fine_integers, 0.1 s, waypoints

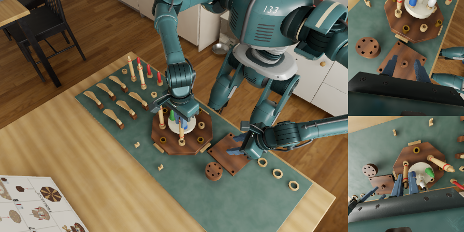R 529 58 155, 0 0 -100, 1 -100 0, 14. L 429 210 70, 16 -60 -78, -96 -29 2, 46. Base. Camera 864 421 833, -39 -46 -79, -72 69 -5
52921,5789,15476,31411,82,-41,1356,42906,20974,7004,21199,-15681,7197,4593,0,0,0

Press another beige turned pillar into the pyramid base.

53056,5855,14484,31404,31,-53,0,42924,20900,7049,21198,-15681,7196,4593,-32,-29,0
